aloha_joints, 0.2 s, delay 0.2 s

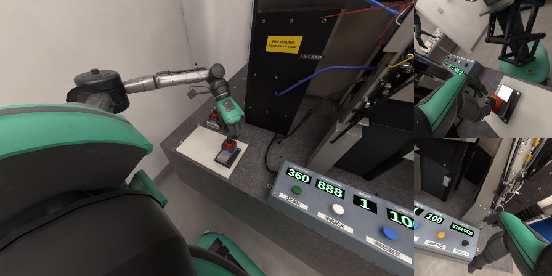R joints 25 120 -17 126 93 -41 36, 455 -360 991, 0 0 -100, 100 0 0, 96, tips 15 -12 123, 21 106 124, 4 106 125, -13 107 122, -28 104 102. L joints 87 73 -88 94 123 -80 -96, 436 306 849, 3 -1 -100, 34 94 0, 25, tips 15 -27 124, 24 -67 126, 6 -67 125, -10 -41 64, -22 -39 58. Torso joints 208. Base. Head 45 41. Camera 131 60 1256, 42 54 -73, 70 -71 -12
[1.517, 1.279, -1.529, 1.648, 2.152, -1.396, -1.667, 0.26, 0.015, -0.027, 0.124, 0.024, -0.067, 0.126, 0.006, -0.067, 0.125, -0.010, -0.041, 0.064, -0.022, -0.039, 0.058, 0.439, 2.099, -0.300, 2.195, 1.626, -0.722, 0.621, 1.00, 0.015, -0.012, 0.123, 0.021, 0.106, 0.124, 0.004, 0.106, 0.125, -0.013, 0.107, 0.122, -0.028, 0.104, 0.102, 0.208, 0.000, 0.000, 0.000, 0.785, 0.711]

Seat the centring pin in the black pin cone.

[1.577, 1.326, -1.461, 1.651, 2.178, -1.522, -1.633, 0.47, 0.015, -0.016, 0.124, 0.024, -0.077, 0.126, 0.006, -0.078, 0.125, -0.010, -0.041, 0.065, -0.022, -0.039, 0.059, 0.438, 2.098, -0.299, 2.196, 1.625, -0.722, 0.622, 1.00, 0.015, -0.012, 0.123, 0.021, 0.106, 0.124, 0.004, 0.106, 0.125, -0.013, 0.107, 0.122, -0.028, 0.104, 0.102, 0.208, 0.000, 0.000, 0.000, 0.784, 0.711]
